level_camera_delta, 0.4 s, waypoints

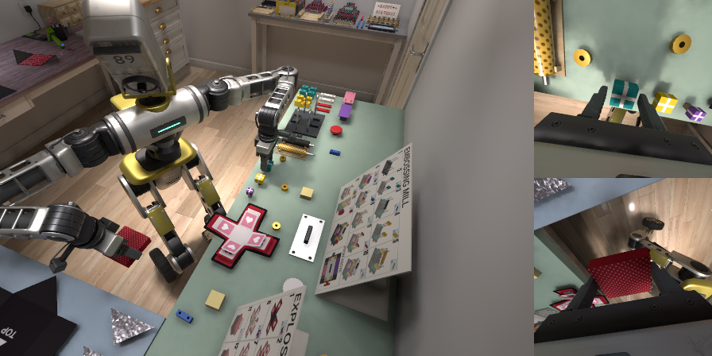R -364 669 374, 13 95 28, -91 0 42, 86. L 18 730 775, 0 100 1, -34 1 -94, 54. Base. Camera 774, 2 72 69, 100 -2 0

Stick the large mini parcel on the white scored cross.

R500500500500500500498 L500500499500500500497 B500500500
